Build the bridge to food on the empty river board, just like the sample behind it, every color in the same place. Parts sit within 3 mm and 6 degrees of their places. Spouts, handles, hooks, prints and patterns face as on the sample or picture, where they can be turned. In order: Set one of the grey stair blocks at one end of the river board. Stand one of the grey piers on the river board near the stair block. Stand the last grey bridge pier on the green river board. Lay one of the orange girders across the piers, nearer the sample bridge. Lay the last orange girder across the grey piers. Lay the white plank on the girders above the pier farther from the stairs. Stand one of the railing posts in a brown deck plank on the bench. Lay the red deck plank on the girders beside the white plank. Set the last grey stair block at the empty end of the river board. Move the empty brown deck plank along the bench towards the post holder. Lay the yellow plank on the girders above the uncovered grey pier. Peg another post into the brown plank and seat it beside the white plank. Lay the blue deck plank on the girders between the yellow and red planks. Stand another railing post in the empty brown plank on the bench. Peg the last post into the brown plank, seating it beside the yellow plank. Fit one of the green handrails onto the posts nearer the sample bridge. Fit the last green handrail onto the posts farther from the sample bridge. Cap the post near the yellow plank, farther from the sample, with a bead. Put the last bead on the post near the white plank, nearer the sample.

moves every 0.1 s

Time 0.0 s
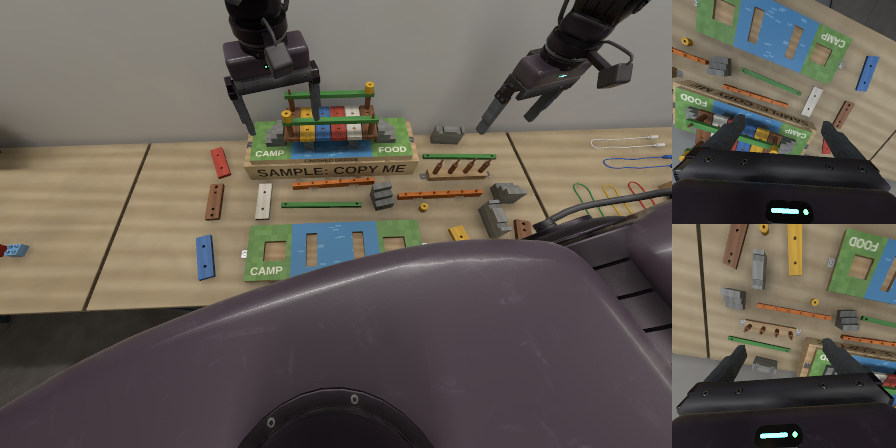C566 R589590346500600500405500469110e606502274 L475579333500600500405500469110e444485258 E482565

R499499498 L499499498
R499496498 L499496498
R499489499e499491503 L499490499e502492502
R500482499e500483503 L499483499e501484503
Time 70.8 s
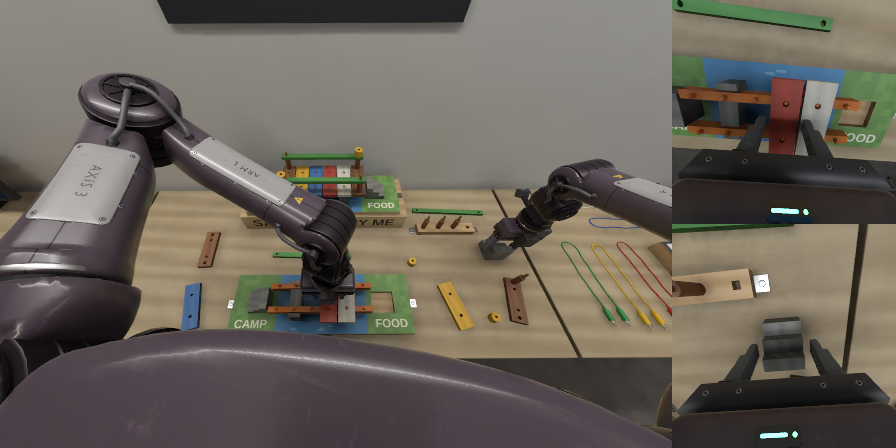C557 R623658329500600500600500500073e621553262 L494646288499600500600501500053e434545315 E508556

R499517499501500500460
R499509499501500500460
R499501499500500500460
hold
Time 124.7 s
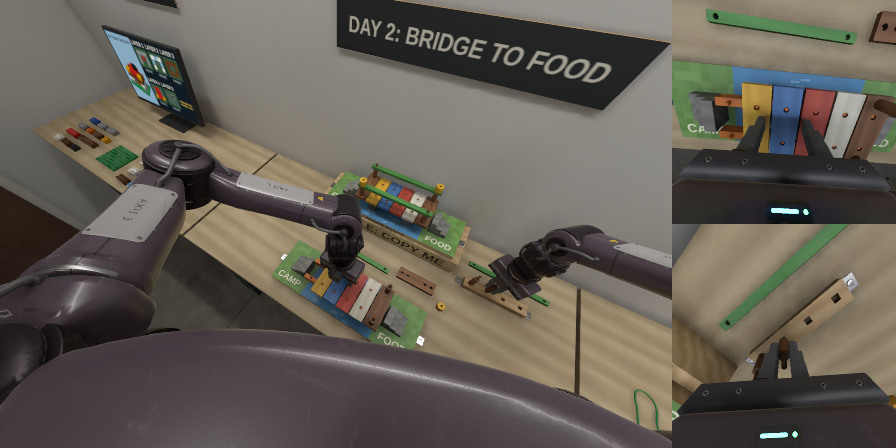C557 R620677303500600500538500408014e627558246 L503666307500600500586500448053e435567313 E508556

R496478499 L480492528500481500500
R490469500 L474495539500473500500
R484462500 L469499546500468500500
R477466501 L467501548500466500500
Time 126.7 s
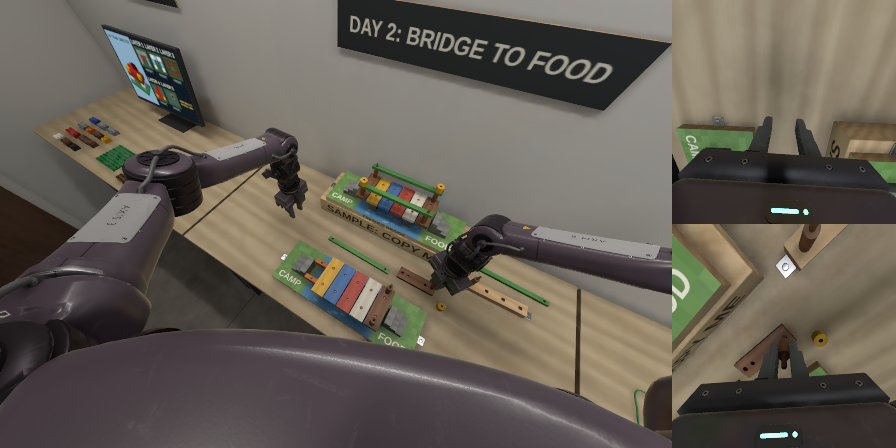C557 R577677306500600500538500408014e619562264 L462669371500600500555500583033e428570311 E508556

R499505498
R499506499
R500508499
R500508499
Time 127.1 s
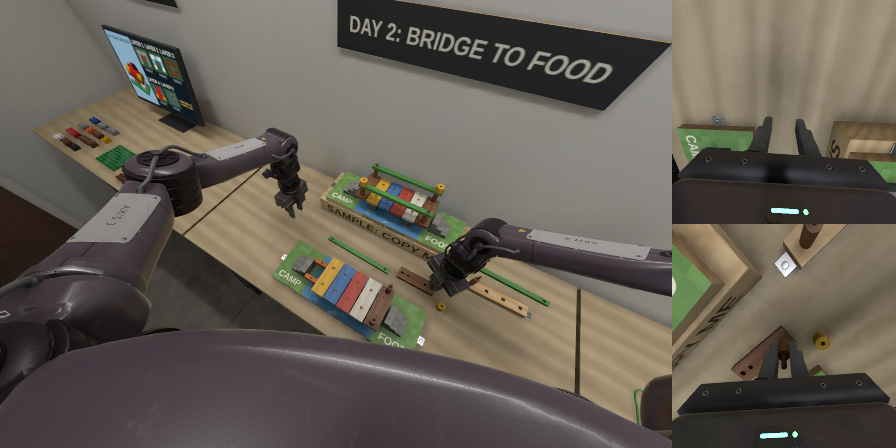C557 R578680306500600501538500407014e619564265 L462669371500600500555500583033e428570311 E508556

R499509499
R499511499
hold
hold
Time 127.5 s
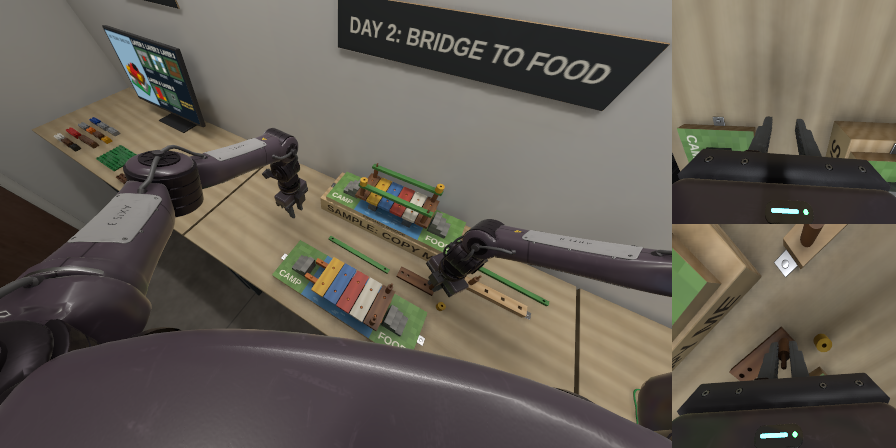C557 R578682307501600501538500408014e618565266 L462669371500600500555500583033e429570312 E508556

R500503499
R500500499e499497503
R500499499
hold
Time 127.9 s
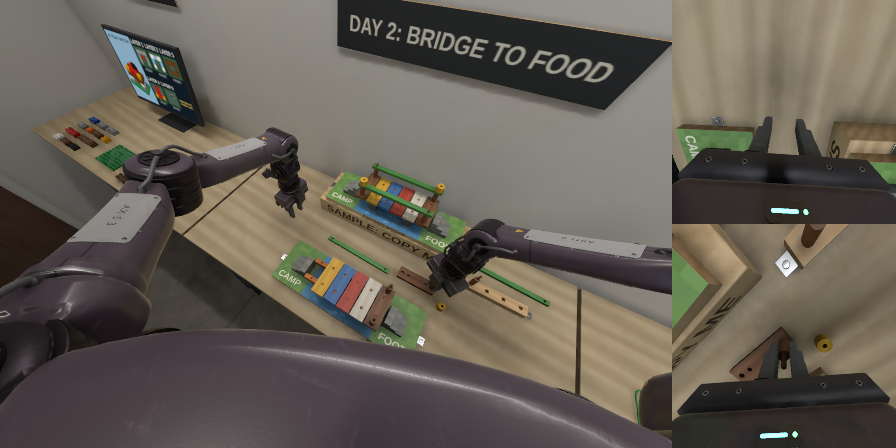C557 R578681306500600500538500408014e618563266 L462669371500600500555500583033e428570311 E508556

L499498498
R499499498
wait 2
R499499499500500500514
hold
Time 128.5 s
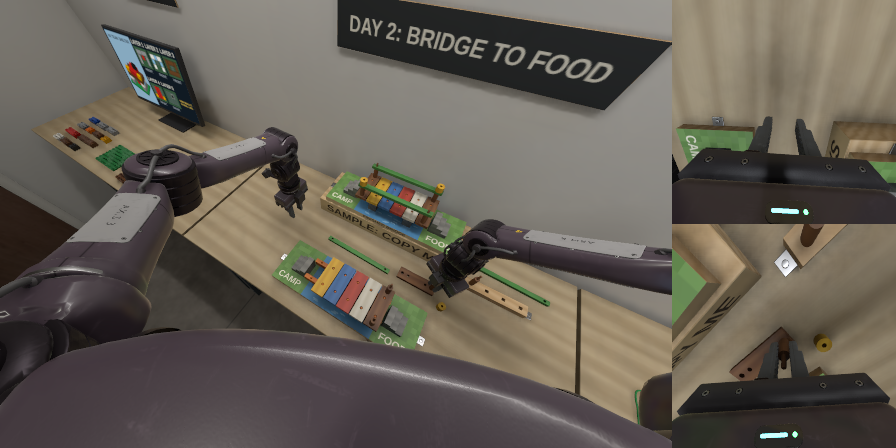C557 R577681306500600501538500408014e618563266 L462669371500600500555500583033e428570311 E508556

hold
R500499499
R500497499
R500490500
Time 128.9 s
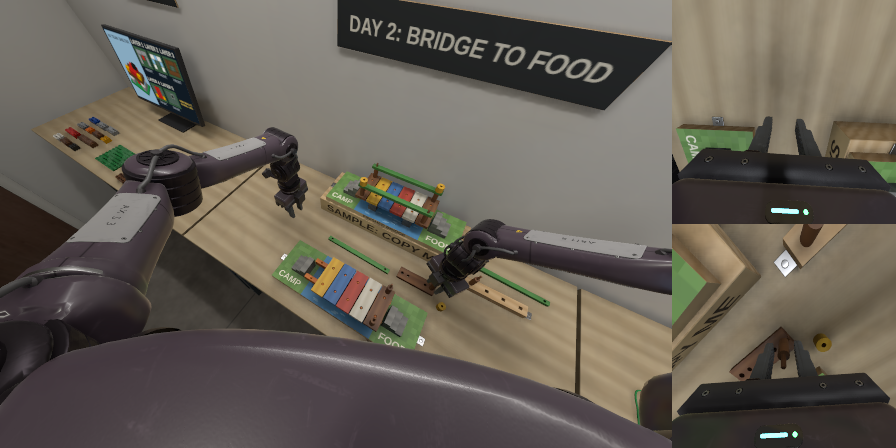C557 R577681306500600500538500408028e618563265 L462669371500600500555500583033e428570311 E508556

R500482500
R499475499
R499473499
R501476499
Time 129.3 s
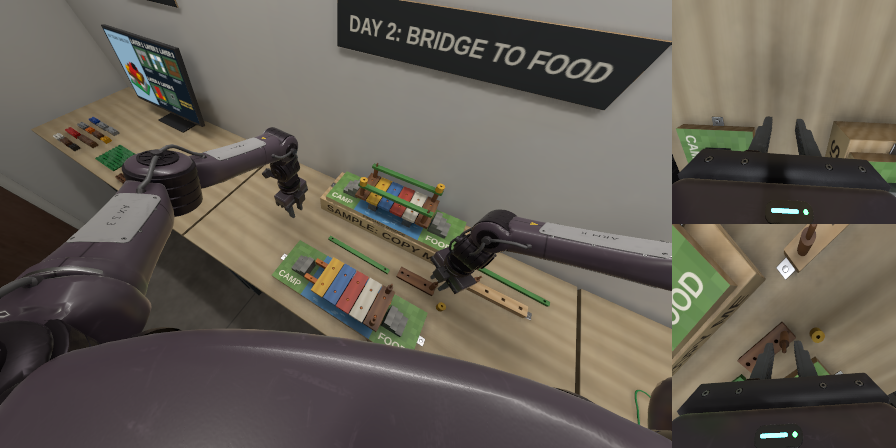C557 R577671306500600501538501407028e621559262 L462669371500600500555500583033e428570311 E508556

R506481500500500500505
R517485501
R530490503
R542494503
